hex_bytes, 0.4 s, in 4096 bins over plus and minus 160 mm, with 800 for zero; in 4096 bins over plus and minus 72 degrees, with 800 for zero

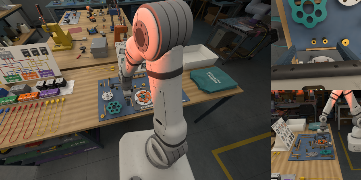R -68 615 410, -6 100 -1, -28 0 96, 110. Base. Head -6 52. Camera 708, 0 79 62, 100 0 0

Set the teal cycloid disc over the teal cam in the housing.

C9D7979767FE8437E0000800800800800800
